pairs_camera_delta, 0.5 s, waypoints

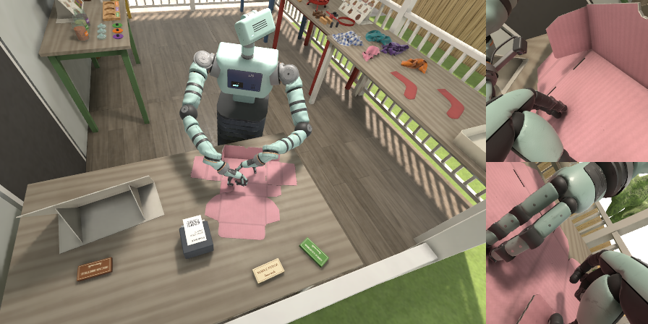R -24 121 1187, 12 82 56, 97 1 -23, 29, tips 13 11 90, 13 68 92, 5 36 62. L 16 54 1257, -9 62 78, 99 0 12, 81, tips 13 10 103, 18 -89 104, 4 -90 105. Base. Camera 1839, 7 -61 -79

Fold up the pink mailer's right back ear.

R: position x=-43 y=-24 z=-29 rotation rx=+0.3 ry=+2.8 rz=+2.3 grip=-1 thumb thumb_x=+0 thumb_y=+0 thumb_z=+0 index index_x=+0 index_y=+0 index_z=+0 middle middle_x=+0 middle_y=+0 middle_z=+1 | L: position x=+2 y=+5 z=+8 rotation rx=+0.7 ry=+1.8 rz=-1.2 grip=-8 thumb thumb_x=+0 thumb_y=+0 thumb_z=+0 index index_x=+0 index_y=+0 index_z=+0 middle middle_x=+1 middle_y=+14 middle_z=+2 | base forward=+0 left=+0 turn_left=+0.0
